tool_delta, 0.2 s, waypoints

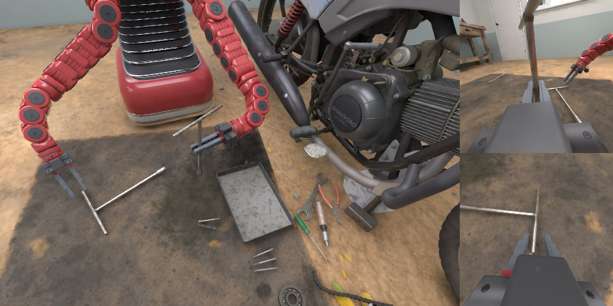R -526 736 418, 44 75 -49, -74 0 -68, 32. L -87 551 476, -81 1 -59, -59 0 81, 10. Camera 794, 3 77 64, 100 -4 0

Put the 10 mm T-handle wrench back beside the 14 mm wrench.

R491500510 L487500500500500500490
